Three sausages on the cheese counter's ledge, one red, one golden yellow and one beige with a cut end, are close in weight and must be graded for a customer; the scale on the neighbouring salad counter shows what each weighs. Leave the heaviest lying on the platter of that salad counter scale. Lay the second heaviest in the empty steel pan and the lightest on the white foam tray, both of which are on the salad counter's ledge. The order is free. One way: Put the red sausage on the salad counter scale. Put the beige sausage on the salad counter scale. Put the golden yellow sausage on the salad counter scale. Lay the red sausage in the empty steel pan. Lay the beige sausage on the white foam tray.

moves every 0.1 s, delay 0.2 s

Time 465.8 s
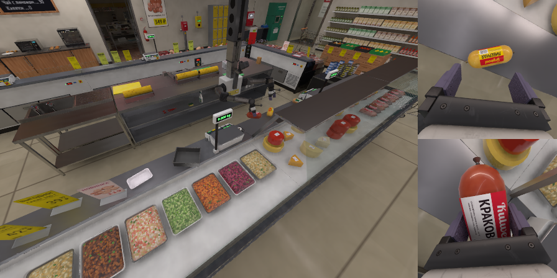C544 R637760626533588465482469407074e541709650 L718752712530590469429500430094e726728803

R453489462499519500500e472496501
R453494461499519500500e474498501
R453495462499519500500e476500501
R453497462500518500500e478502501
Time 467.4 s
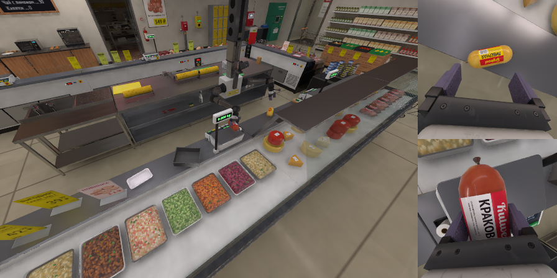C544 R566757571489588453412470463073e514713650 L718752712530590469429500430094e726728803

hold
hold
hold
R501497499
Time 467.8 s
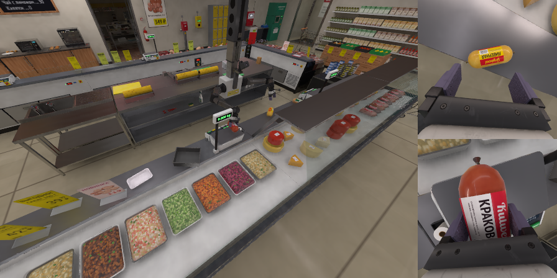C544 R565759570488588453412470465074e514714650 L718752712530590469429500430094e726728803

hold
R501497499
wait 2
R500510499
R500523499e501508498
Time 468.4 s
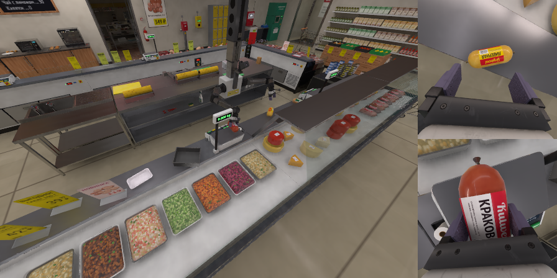C544 R566759570488588453412470465074e514714650 L718752712530590469429500430094e726728803

R500526500500500501500e502508498
R500517500500500500521e501504499
R500507499
hold
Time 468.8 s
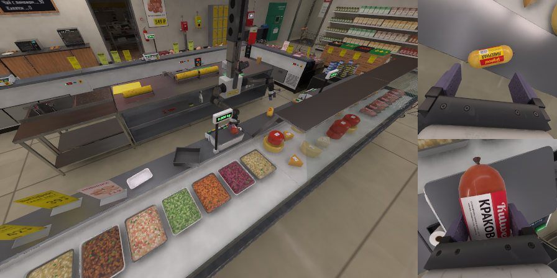C544 R565766570488588454412469465074e515716649 L718752712530590469429500430094e726728803

hold
hold
hold
hold
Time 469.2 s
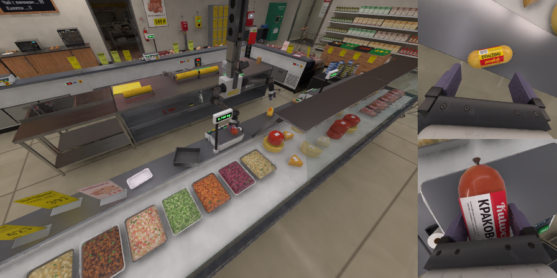C544 R566768570488588454412469465080e515717649 L718752712530590469429500430094e726727803

hold
hold
hold
hold
hold
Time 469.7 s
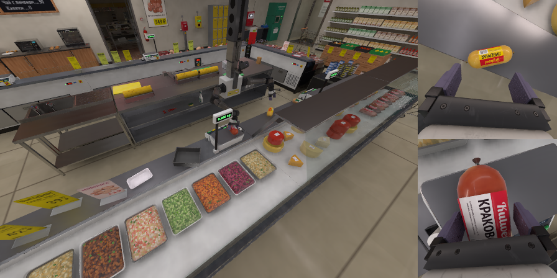C544 R565768570488588453412469465094e515717649 L718752711530590469429500430094e726727803

R500501501
hold
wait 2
R501485508 L505500493
R504470517 L509499485500500499500
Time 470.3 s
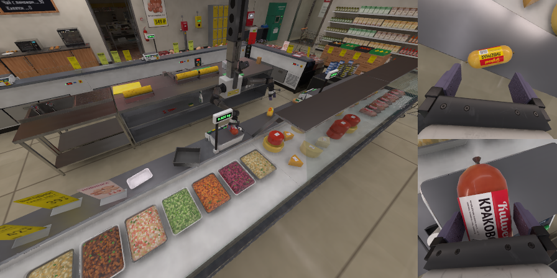C544 R566768570488588454412469465094e514717649 L718752711530590469429500430094e726727803

R508458525499501499500 L511499480
R511459531500504497500 L510499481
R515470539500508493500 L507499489
R519486543500512490500 L503499496
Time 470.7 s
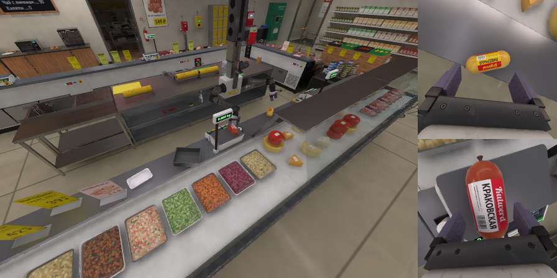C544 R568756577489587453411470466094e511712651 L722752705531590469429500430094e726727799

R521497544500515488500
R521500543500516488500e495495503 L500500500
R521501542501516487500e498495502
R521502542501515487500
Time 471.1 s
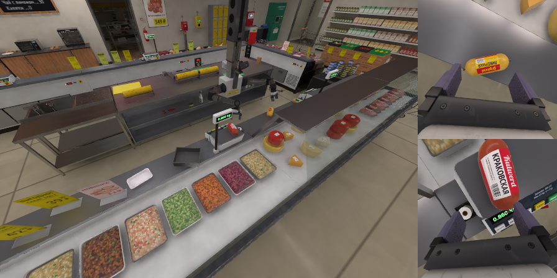C544 R575750595493589454403483482094e506708653 L723752704531590469429500430094e725727796

R521502542500515487500
R521502542500515488500
R521502541500515488500
R521501541500515487500
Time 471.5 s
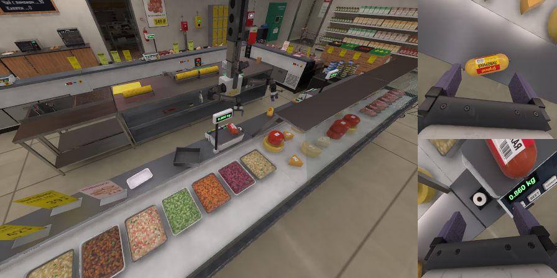C544 R584751612499589454400501504094e505707654 L723752704531590469429500430094e725728796

R521501541500515487500e509495499
R520502541501515487500
R520501541501515488500
R519501538500514489500
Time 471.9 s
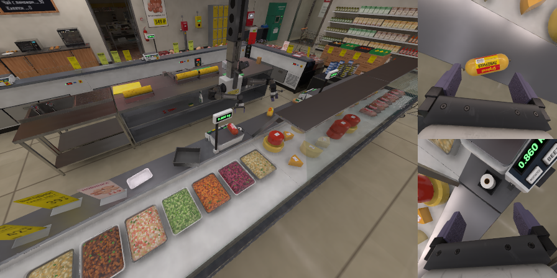C544 R592751629505588454405519525094e508706653 L723752704531590469429500430094e725728796

R513501524500509493500
R505501509
R500500500501501499500
hold
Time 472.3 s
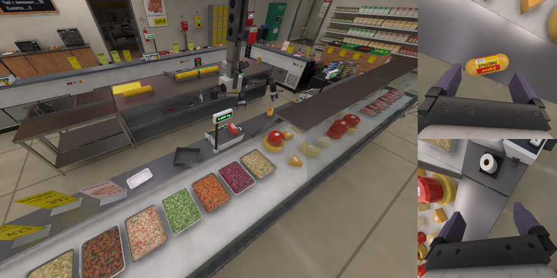C544 R599752641509587452413531539094e513705652 L723752704531590469429500430094e725728796

hold
B500504500
B500511500
B500519500
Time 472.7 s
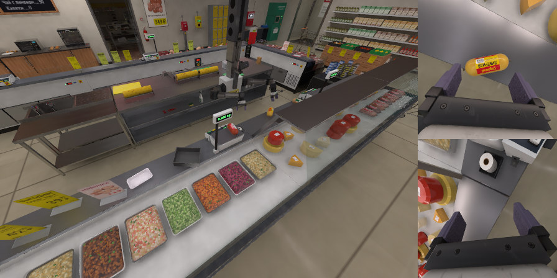C544 R599752641510588453414531540094e513705652 L723752704531590469429500430094e725728796

B500527500
B500535501
B500543501
B500549501
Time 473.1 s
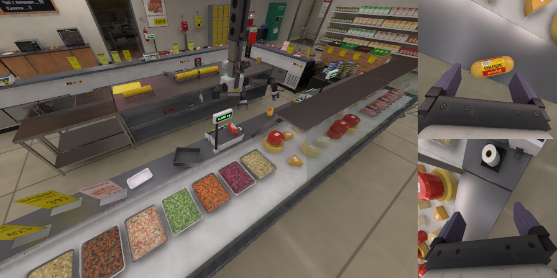C544 R606752646510588453414531540094e519705656 L730752708531590469429500430094e731728800

B500555500
B500560500
B501565500
B501569501
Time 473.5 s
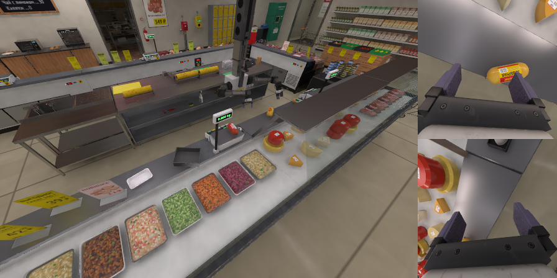C544 R624752656510588453413531540094e536705666 L748752719531590469429500429094e748728810

B500572501
B500574501
B500575501
B500576501
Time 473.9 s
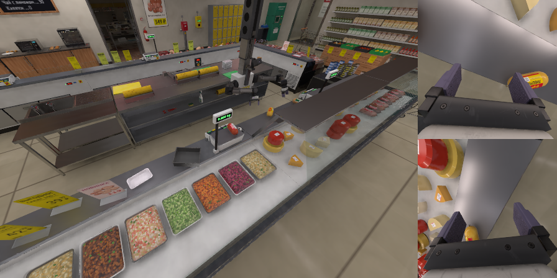C544 R649752671510588453413531539094e560705680 L773752734531590469429500429094e771728825

B501575501
B501574500
B500571500
B500568501
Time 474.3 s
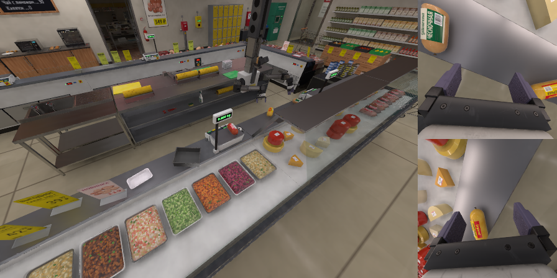C544 R676752688510588453413531539094e587705696 L800752751532590469430500429094e798728842

B501565501
B501560501
B500554500
B500548501
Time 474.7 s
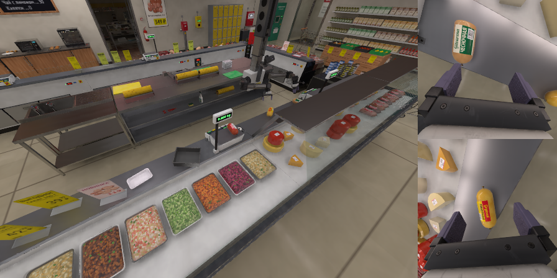C544 R700752702510588453413531539094e611705711 L824752766532590469430500429094e822728857

B501541500
B501534500
B500527500
B500519501
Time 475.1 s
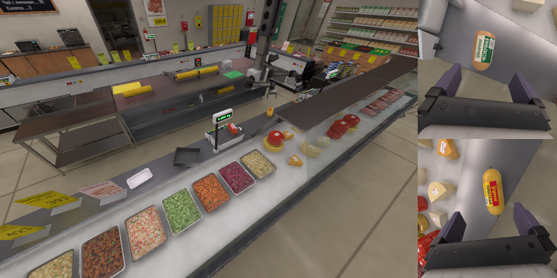C544 R716752712510588453413531539094e629705722 L840752776532590469430500429094e840728868

B500510500
hold
hold
hold
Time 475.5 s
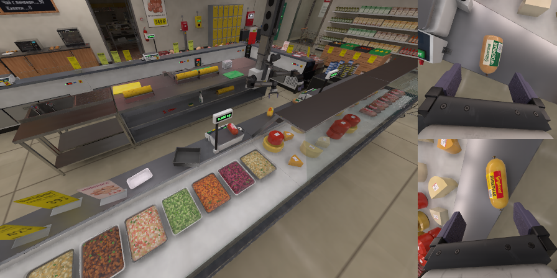C544 R722752716510588453413531539094e636705726 L846752780532590469430500429094e847728872

hold
hold
hold
hold
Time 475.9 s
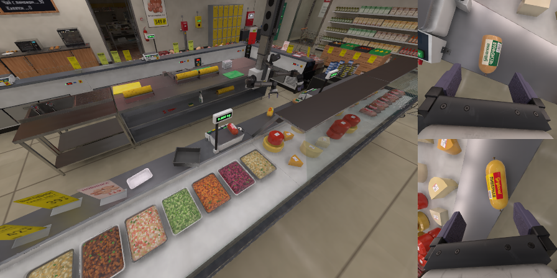C544 R721752716510588453413531539094e636705726 L846752779532590469430500429094e847728872

R497519498 L498518498
R494538497 L496535495
R491547497500501500500 L494543494
R492542496e496520496 L495537494
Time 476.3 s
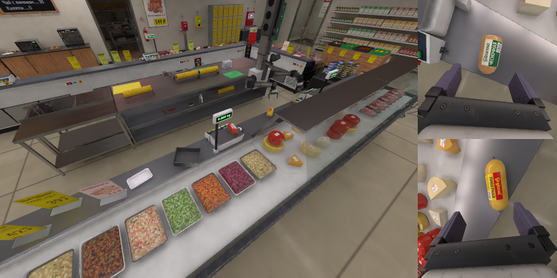C544 R721756715510588453413531539094e636706726 L845756779532590469430500429094e847728872

R496536494e499515497 L499531494500501501500
R498529493 L502526494
R500523492 L504521494500500500500
R501518492 L505517495
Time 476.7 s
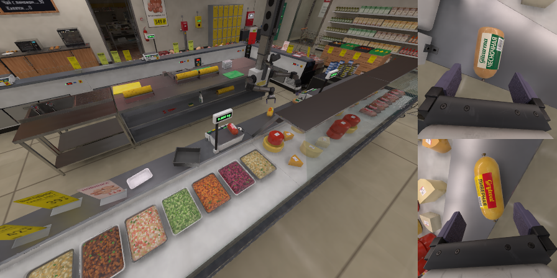C544 R718773713510588453414531540094e635715724 L844771776531590469429500429094e847734870

R501510494 L504510497
hold
R500500500
hold
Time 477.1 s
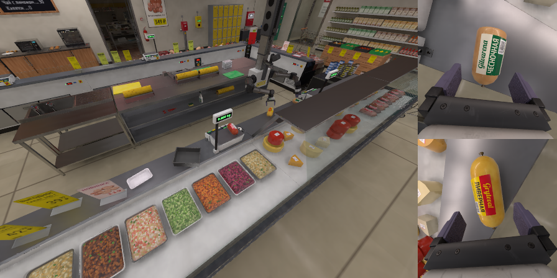C544 R719779711510588453414531540094e635719723 L845777775531590469429500429094e846737869

R500502499 L501502499
R501513492 L505514495
R502525485 L509527490
R502531483e507512498 L510532488
R503530484e508512498 L510530489e498509491
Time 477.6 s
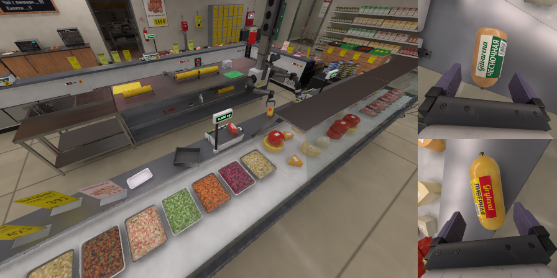C544 R719783709510588453414531540094e635720723 L847781773531590469429500429094e846738869

R503527485 L510529490
R503525486 L510525491
R502522489 L508523493
R501515492 L505516495
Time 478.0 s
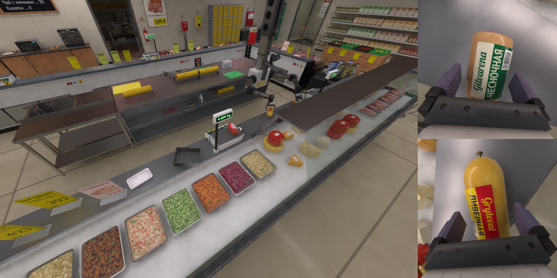C544 R720794702510588453414531540094e638725722 L851793769531590469429500429094e845743864

R501508496 L503509497
hold
hold
R500500500500500500460 L500500500500500500460
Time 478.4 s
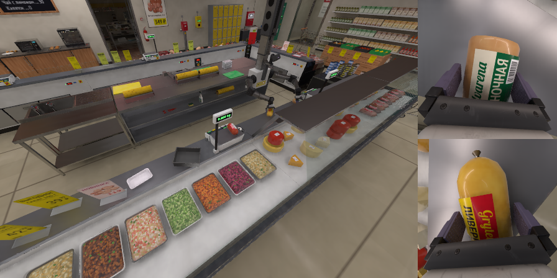C544 R720800699510588453414531540094e640729722 L853799767531590469429500429094e845746862

R500500500500500500460 L500500500500500500460
R500500500500500500460 L500500500500500500460
hold
R500500500500500500460
R500499500500500500460 L500500501500500500460
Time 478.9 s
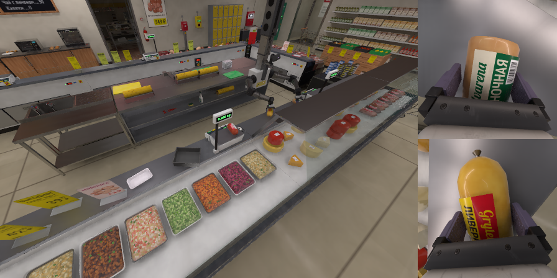C544 R721800699510588453414531540083e640730722 L853799767531590469429500429090e845746862

R500499500500500500490 L500500500500500500490
R500499500500500500490 L500500500500500500490
R500499500500500500490 L500500500500500500490
R500499500500500500490 L500500500500500500490
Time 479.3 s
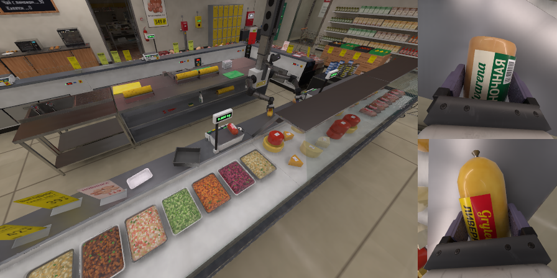C544 R720800699510588453414531540072e640730722 L853799767531590469429500429080e845746862

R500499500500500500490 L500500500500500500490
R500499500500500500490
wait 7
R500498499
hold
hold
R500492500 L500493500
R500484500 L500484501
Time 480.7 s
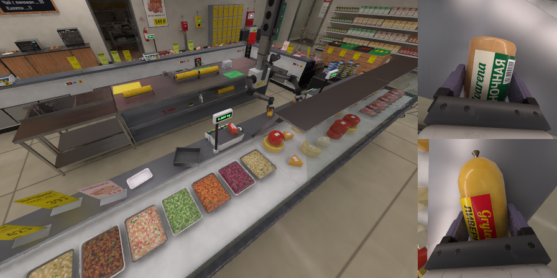C544 R720800699510588453414531540071e640730722 L853799767531590469429500429080e845746862

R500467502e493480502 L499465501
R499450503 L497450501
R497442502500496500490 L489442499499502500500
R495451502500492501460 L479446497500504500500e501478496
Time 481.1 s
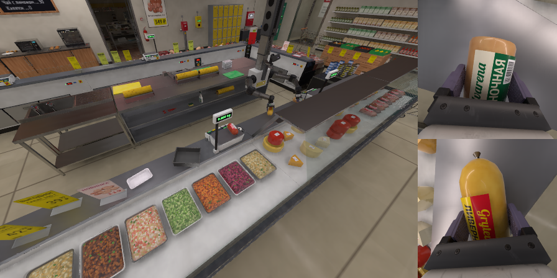C544 R720792700510588453414531539075e639727722 L852791768531590469429500429080e845744863

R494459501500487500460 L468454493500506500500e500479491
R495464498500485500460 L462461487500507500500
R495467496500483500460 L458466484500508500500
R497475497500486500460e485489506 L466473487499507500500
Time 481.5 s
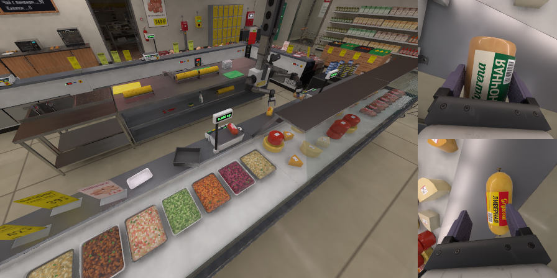C544 R718772700516587454409531528063e632717725 L843772766529590467425500434080e846736862

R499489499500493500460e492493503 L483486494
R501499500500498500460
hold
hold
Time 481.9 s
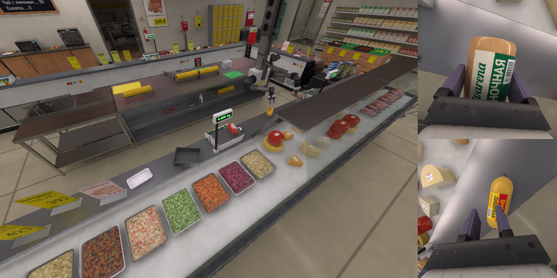C544 R717763700523588457406531513027e625713727 L831764762526590465420500439080e845732856

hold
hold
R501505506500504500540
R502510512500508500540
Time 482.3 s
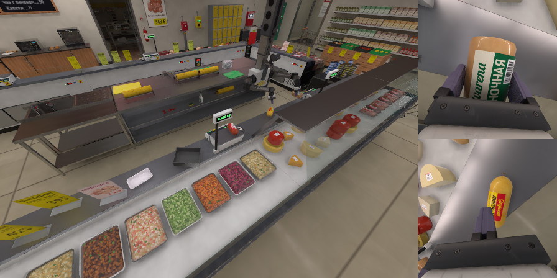C544 R717764700523587457406531513000e625713727 L832764762526590465420500439080e845732856

R503513515500510500540
R503513515500510500540
R502513515500510500540
R502513515500511500540
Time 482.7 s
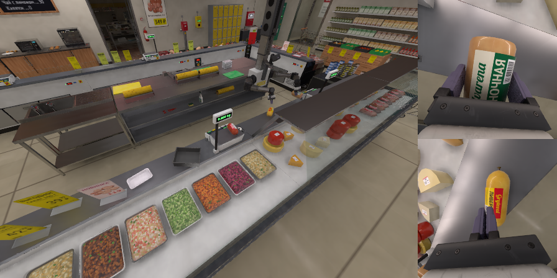C544 R717768704518587455408531523007e628714726 L832764762526590465420500439080e845732856

R502512514500510500540
R503513512500509500540
R502513508500507500540
R502513504500505500540
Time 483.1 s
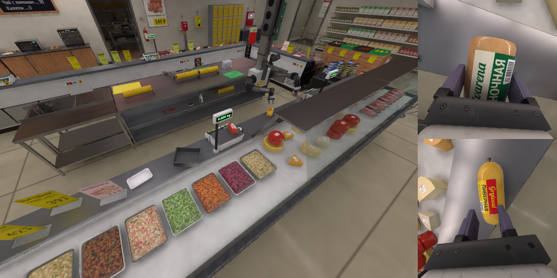C544 R718773710512587453412531536043e633715725 L832764762526590465420500439080e845732856

R501512499500502500537e506502499
R502510495
R502505495500500500500
R501502498
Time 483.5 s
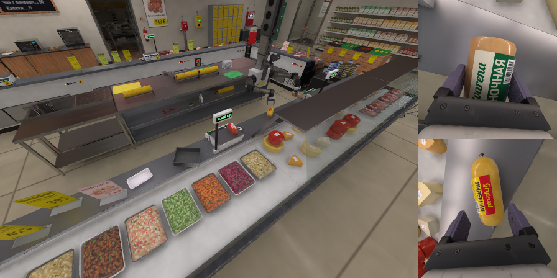C544 R719778712509587452414531541079e636717723 L832764762526590465420500439080e845732856

hold
hold
hold
hold
R501500499
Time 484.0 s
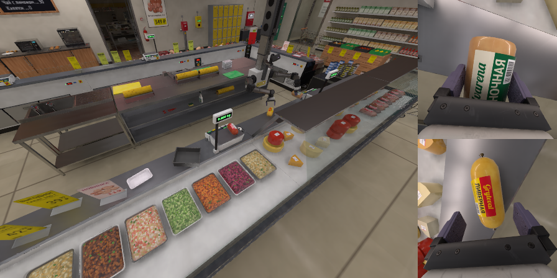C544 R719779711509587452414531541094e636718723 L832764762526590465420500439080e845732856

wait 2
R501500500
hold
R501502499
R502513493
R503525486500499500500
R503531483
R503529484
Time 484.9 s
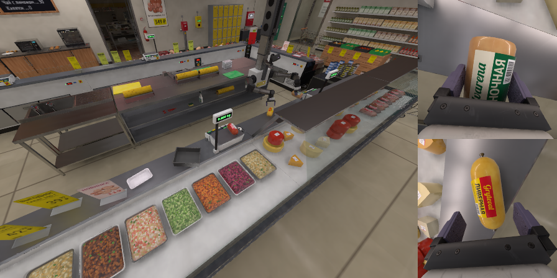C544 R719781710509587452414531541094e637719723 L832764762526590465420500439080e845732856

R503527485e506512498
R503525486e507511498
R502520489e505510499
R502514492e505507499
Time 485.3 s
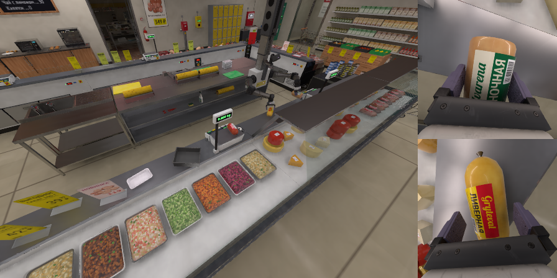C544 R720793703509588453414531541094e639725722 L832764762526590465420500439080e845732856

R501508495
hold
hold
R500499500500500500460
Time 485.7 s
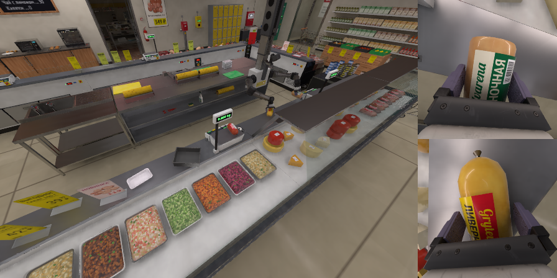C544 R721799700509588452414531541094e641728722 L832763762526590465420500439080e845731856

R500499500500500500460
R501499500500500500460
hold
hold
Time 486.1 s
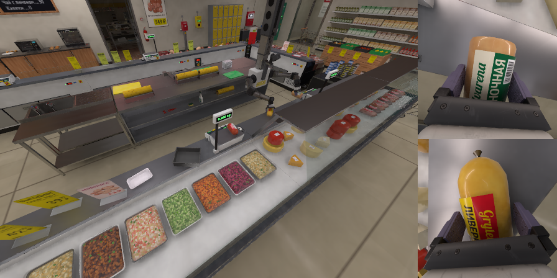C544 R721800700509588453414531541094e641728722 L832764762526590465420500439080e845731856

R500500499500500500460
R501500499500500500460
R501500499500500500490
R501500499500500500490
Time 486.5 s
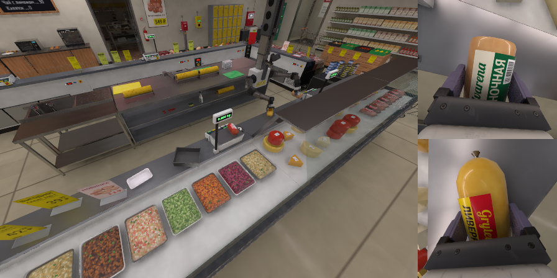C544 R721800700509588453414531541077e641728722 L832764762526590465420500439080e845731856

R501500499500500500490
R501500499500500500490
R501500499500500500490
hold
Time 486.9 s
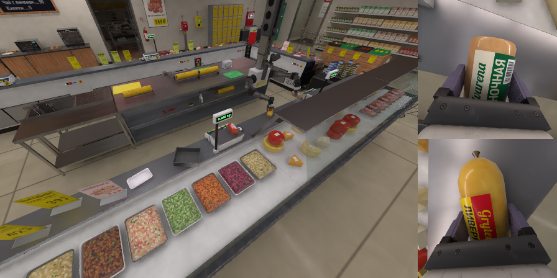C544 R721800700509588453414531541072e641728722 L832764762526590465420500439080e845731856

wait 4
R501491499 L490491496500502500500
R500479500 L479484492500504500500
R500459501 L472479489500505500500
R498442503499498499500e486471505 L472480489500505500500
R496437502499493499500e481470507 L473480489500506500500
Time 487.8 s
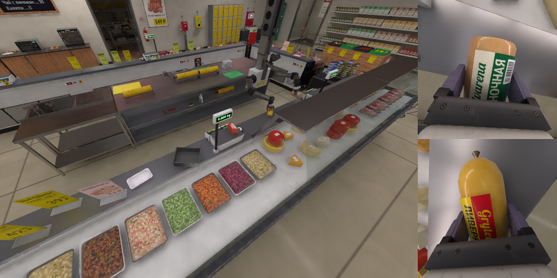C544 R721797700508588453414530541071e640727722 L828761761526590464419500442080e844731853

R494441500500487500500e475473509 L473481490500506500500
R494450497500483500500e475480509 L473479490500505500500
R495458495500481499500e476486509 L474481490500505500500
R495463495499480499500e477489509 L474480490500505500500
